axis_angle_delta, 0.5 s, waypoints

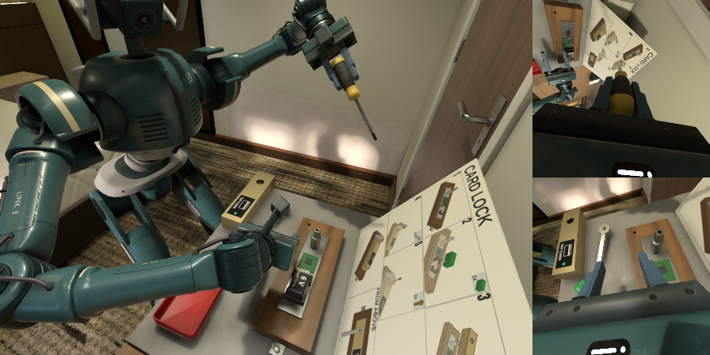R 473 -36 88, -18 81 -56, 98 21 -1, 56. L 463 219 353, 71 -39 -58, 70 40 59, 29. Base. Camera 673 -367 524, -47 65 -59, 81 59 1

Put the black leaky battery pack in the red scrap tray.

right position: 8.1 -5.2 -2.0; rotation: 0.74 0.32 -0.59 0.5
left position: 0.0 0.0 0.0; rotation: -0.62 -0.74 -0.26 0.1; gripper: 0.0
base: 0.0 0.0 0.0
